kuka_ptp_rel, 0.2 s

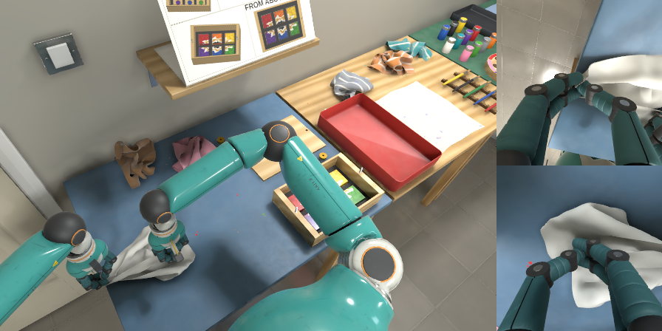R joints 137 34 -89 98 106 -79 1, 434 68 23, 0 0 -100, 0 100 0, 0, tips 0 2 142, 12 -1 146, -12 1 143. L joints 127 85 -85 118 -76 86 -13, 465 241 46, 0 1 -100, 30 -96 -1, 0, tips 0 5 145, 12 -3 146, -12 -4 146. Torso joints 311. Base. Camera 33 137 862, 50 -38 -78, -56 -82 3

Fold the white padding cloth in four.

R: PTP_REL {A1 0.32, A2 0.23, A3 0.44, A4 -0.10, A5 0.43, A6 -0.55, A7 -0.18}
R: GRIP(0.5)
R: SET_thumb({thumb_x 0.0, thumb_y -0.7, thumb_z 1.2})
R: SET_middle({middle_x 0.0, middle_y 1.4, middle_z 0.5})
L: PTP_REL {A1 -0.01, A2 -0.04, A3 -0.01, A4 -0.05, A5 -0.01, A6 0.00, A7 -0.01}
L: GRIP(0.3)
